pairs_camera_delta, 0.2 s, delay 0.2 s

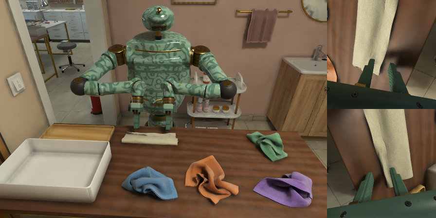R -141 89 1120, -2 100 1, -7 1 -100, 35. L 24 95 1110, -3 100 0, 6 0 100, 30. Base. Camera 686, 0 -86 -51

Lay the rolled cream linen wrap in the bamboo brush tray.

R: position x=+5 y=-28 z=-26 rotation rx=+15.8 ry=+0.4 rz=-0.8 grip=+23 | L: position x=+27 y=-29 z=-27 rotation rx=+16.0 ry=+0.6 rz=-1.0 grip=+17 | base forward=+0 left=+0 turn_left=+0.0
